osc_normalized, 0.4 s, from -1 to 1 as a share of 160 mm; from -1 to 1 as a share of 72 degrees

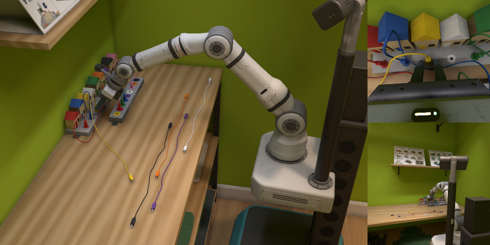R 818 61 49, 57 4 -82, 7 -100 0, 22. Base. Camera 44 1519 1080, 23 -79 -57, -96 -27 -1

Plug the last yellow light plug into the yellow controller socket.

[-0.353, -0.012, 0.474, 0.018, 0.037, -0.017, 0.55, 0.000, 0.000, 0.000]
